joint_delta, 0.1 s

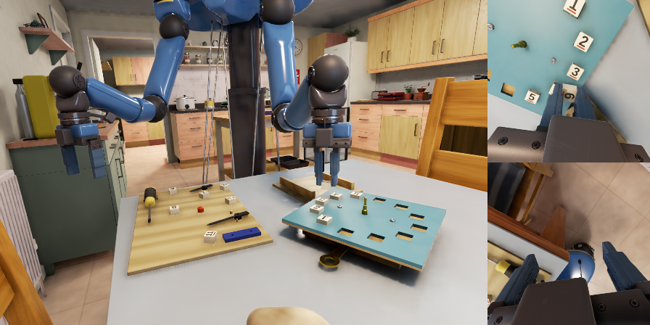R joints -8 28 83 0 -111 7, 590 -148 103, 0 0 -100, 0 -100 0, 94. L joints 32 11 106 0 -113 -33, 436 436 86, 5 3 -100, -3 -100 -3, 20. Torso joints 655. Base. Camera 1005 506 267, -88 -42 -24, -42 91 -5

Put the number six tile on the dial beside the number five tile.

L520507490500501572480 B500500500
